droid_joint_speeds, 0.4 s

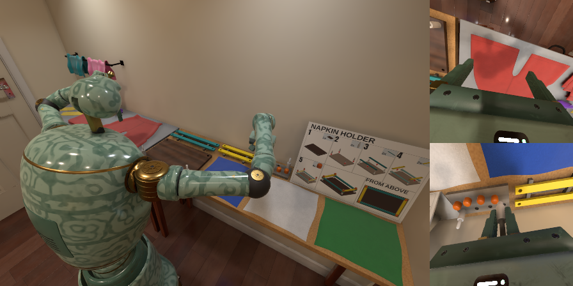R joints 101 68 -72 88 113 -102 49, 609 -458 108, 33 1 -95, -2 100 0, 17. L joints 125 74 -81 118 164 -143 104, 432 355 190, 0 0 -100, 0 100 0, 110. Torso joints 173. Base. Camera -167 -610 687, 73 39 -57, 47 -88 0

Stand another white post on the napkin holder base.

[0.04, -0.13, -0.06, 0.50, 0.03, -0.04, 0.34, 1.00, 0.00, 0.00, 0.00, 0.00, 0.00, 0.00, 0.00, 0.00, 0.001, 0.000, 0.000, 0.000]
